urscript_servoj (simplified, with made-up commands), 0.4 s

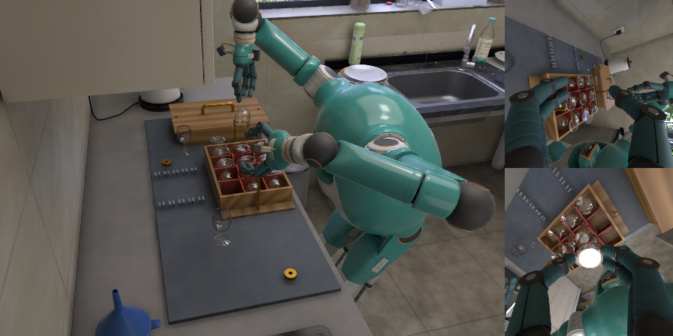R joints 145 64 -70 102 -52 100 24, 389 -78 266, 4 14 -99, -57 -81 -14, 39, tips 0 -28 146, 12 27 146, -12 28 147. L joints 112 117 -65 129 -33 38 -60, 435 187 243, 44 -79 -43, -20 -55 81, 59, tips 0 39 146, 12 -38 146, -12 -37 147. Torso joints 399. Base. Camera 658 1084 828, -21 -80 -57, -97 24 2
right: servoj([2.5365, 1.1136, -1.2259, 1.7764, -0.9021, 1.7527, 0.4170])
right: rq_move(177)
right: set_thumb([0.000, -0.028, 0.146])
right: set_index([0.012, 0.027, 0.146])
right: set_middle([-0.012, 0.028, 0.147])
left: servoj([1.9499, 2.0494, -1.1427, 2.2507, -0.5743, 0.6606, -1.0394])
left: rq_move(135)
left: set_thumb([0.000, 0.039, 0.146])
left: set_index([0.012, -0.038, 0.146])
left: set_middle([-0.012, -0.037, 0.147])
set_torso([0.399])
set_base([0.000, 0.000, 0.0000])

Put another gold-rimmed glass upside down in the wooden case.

right: servoj([2.4841, 1.1041, -1.3088, 1.8388, -0.9538, 1.7567, 0.5621])
right: rq_move(207)
right: set_thumb([0.000, -0.024, 0.145])
right: set_index([0.012, 0.025, 0.147])
right: set_middle([-0.012, 0.024, 0.146])
left: servoj([1.9122, 2.0327, -1.0735, 2.1893, -0.9060, 0.8545, -1.3515])
left: set_middle([-0.012, -0.038, 0.147])
